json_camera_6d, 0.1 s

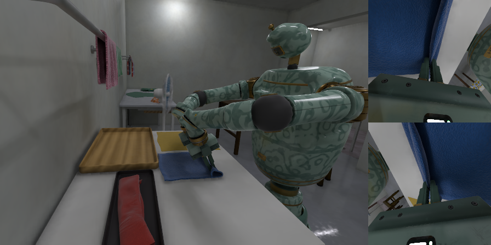R 73 138 890, 38 87 32, -90 43 -9, 6. L 106 173 765, 38 86 35, 90 -43 10, 6. Base. Camera 386, 6 -96 -26
{"right": {"position": [0.073, 0.138, 0.890], "rotation": [0.219, 0.253, -0.942, -0.900, 0.425, -0.095], "gripper": 0.006}, "left": {"position": [0.106, 0.173, 0.765], "rotation": [-0.238, -0.273, 0.932, 0.896, -0.433, 0.102], "gripper": 0.006}, "base": [0.000, 0.000, 0.000]}

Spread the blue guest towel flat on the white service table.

{"right": {"position": [0.073, 0.139, 0.890], "rotation": [0.220, 0.251, -0.943, -0.928, 0.351, -0.124], "gripper": 0.021}, "left": {"position": [0.106, 0.174, 0.766], "rotation": [-0.237, -0.277, 0.931, 0.925, -0.357, 0.129], "gripper": 0.021}, "base": [0.000, 0.000, 0.000]}
